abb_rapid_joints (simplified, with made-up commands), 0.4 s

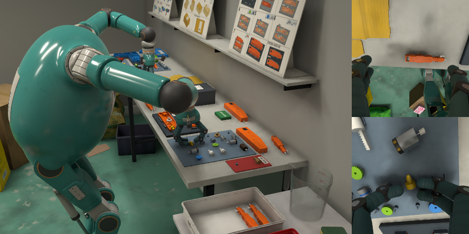R joints 75 73 -70 127 68 -77 -94, 406 -222 7, 12 0 -99, -97 21 -11, 19, tips 0 -19 130, 12 18 130, -12 17 130. L joints 87 90 -70 132 -88 80 -26, 368 272 106, -1 0 -100, 0 -100 0, 126, tips 0 75 145, 12 -74 147, -12 -74 147. Torso joints 431. Base. Camera -22 -1415 661, 27 88 -39, 95 -30 -2
T_ROB_R: MoveAbsJ [74.6,72.7,-69.7,126.7,67.9,-76.7,-93.9], v10, fine, tool0;
T_ROB_R: g_MoveTo 19.4;
T_ROB_R: Set_thumb [0.0,-18.9,129.6];
T_ROB_R: Set_index [11.5,17.7,130.5];
T_ROB_R: Set_middle [-11.5,17.4,130.2];
T_ROB_L: MoveAbsJ [87.4,89.7,-69.8,132.5,-87.7,79.6,-26.0], v10, fine, tool0;
T_ROB_L: g_MoveTo 126.1;
T_ROB_L: Set_thumb [0.0,75.1,145.4];
T_ROB_L: Set_index [11.5,-74.1,146.5];
T_ROB_L: Set_middle [-11.5,-74.1,146.5];
Set_torso [430.9];
Set_base [0.0,0.0,0.0];

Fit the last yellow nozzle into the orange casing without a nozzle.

T_ROB_R: MoveAbsJ [74.6,72.7,-69.7,126.7,67.8,-76.7,-93.8], v10, fine, tool0;
T_ROB_R: g_MoveTo 7.3;
T_ROB_R: Set_thumb [0.0,-11.9,129.6];
T_ROB_R: Set_index [11.5,12.7,130.5];
T_ROB_R: Set_middle [-11.5,12.4,130.2];
